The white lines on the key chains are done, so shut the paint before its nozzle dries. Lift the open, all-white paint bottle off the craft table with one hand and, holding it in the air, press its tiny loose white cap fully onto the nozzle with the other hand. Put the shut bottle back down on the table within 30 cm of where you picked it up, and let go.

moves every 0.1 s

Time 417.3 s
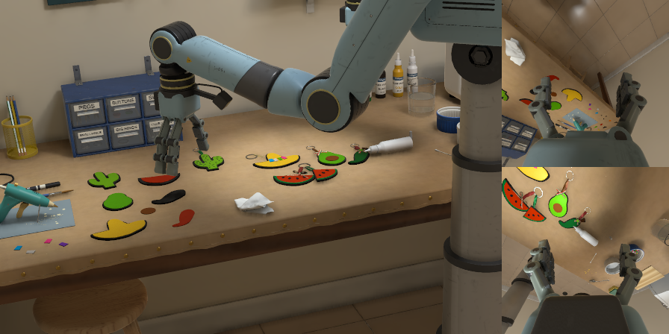C523 R555647755500600501549499587104e622603712 L455649613500600501451500413104e524610575

R500500500500500500461 L500500500500500500461
R501501500500502500500 L502502501501499498500
R503503499500506500500 L504505503502497496500
R505507499500514500500 L509510507504493491500
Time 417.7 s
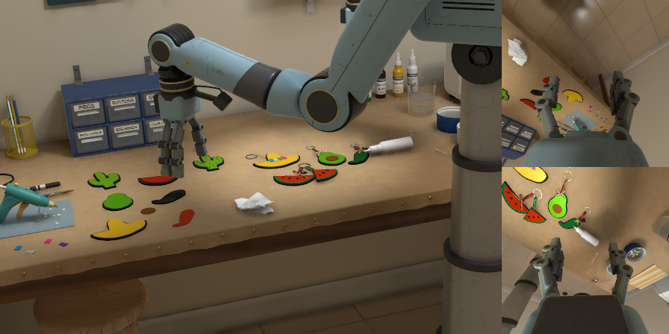C523 R555648754500600501554499584070e622603712 L456650614503600502454504411079e523610575

R507512499500521500500 L513515511506489487500
R509515498500525500500 L518518513508486483500
R510516498500527500500 L520517514509485481500
R511516497500528500500 L522514515509484479500
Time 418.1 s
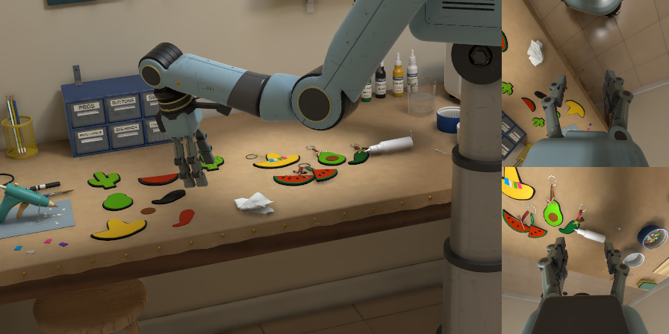C523 R558653754500600501577499564065e626604711 L462656619522597513471520406065e520608573

R511516497500529500500 L523511516508484479500
R511516497500529500500 L524508516507484479500
R511516498500528500500 L524506517507485479500
R512516497500528500500 L524503517507485478500
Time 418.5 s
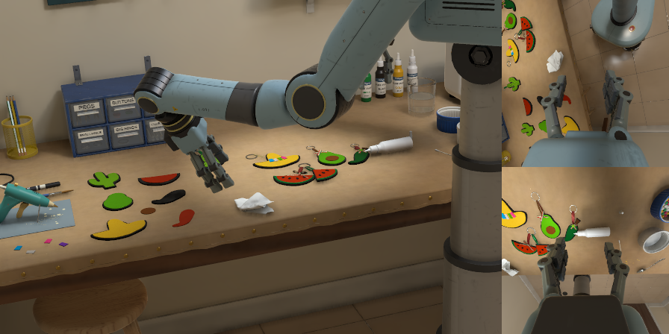C523 R562660753500600501596500529065e630604709 L471660626544585530499534406065e517607572

R512516497500528500500 L524500517506485478500
R512515496500529500500 L523498517506485477500
R512515497500529500500 L522496518506485477500
R513515497500528500500 L521494518506486477500
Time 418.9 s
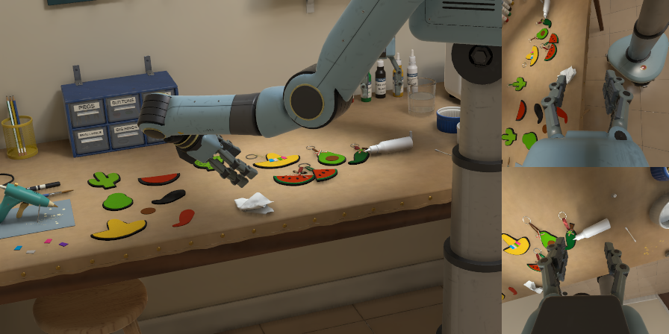C523 R567666752500600501599500490065e634605707 L480660633560565547529537412065e517607571

R512515497500528500500 L520492517506486477500
R513514496500528500500 L520491517506487477500
R513514496500529500500 L518490517505487477500
R514514496500528500500 L517488517505488476500
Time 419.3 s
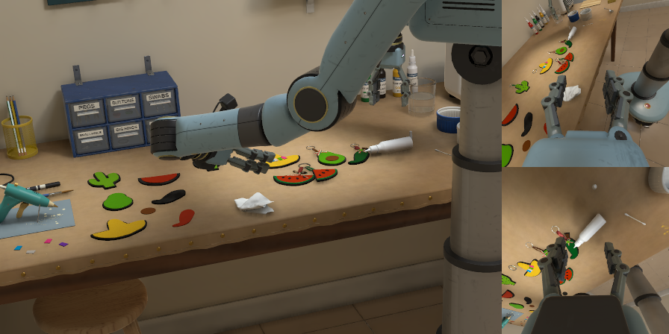C523 R572672751500600500588500452065e638605706 L488657640566541563555530422065e518608571

R514514496500528500500 L515487516505488476500
R514514495500528500500 L513487516506488476500
R514513495500529500500 L512487515506488476500
R514513495500528500500 L511487514505489476500
